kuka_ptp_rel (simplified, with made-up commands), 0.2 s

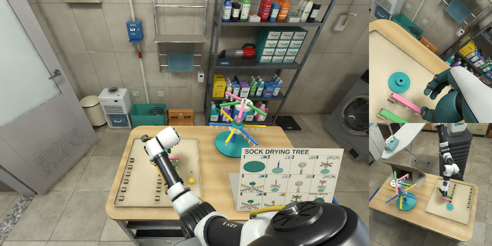R joints 23 -5 79 -24 -69 33, 567 -242 132, 0 0 -100, 87 -50 0, 21, tips 15 29 124, 24 65 126, 6 64 125, -10 40 66, -22 39 60. Torso joints 440. Base. Head -30 42. Camera 71 -39 790, 64 -37 -67, -50 -87 1

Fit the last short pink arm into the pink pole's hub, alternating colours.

PTP_REL {A1 -0.43, A2 0.05, A3 0.86, A4 0.14, A5 -0.24, A6 -0.17}
GRIP(20.8)
SET_base({forward 15.8, left 16.4, turn_left 0.15})
